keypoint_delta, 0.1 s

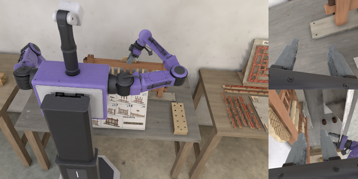R 27 871 1174, -42 91 1, -4 -1 -100, 30. L -356 1116 1108, -1 58 81, 87 40 -28, 60. Base. Camera 1276, 5 69 72, 100 -7 0

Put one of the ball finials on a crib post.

R499500499500500499500500499 L517527467506527465490566448 B500500500
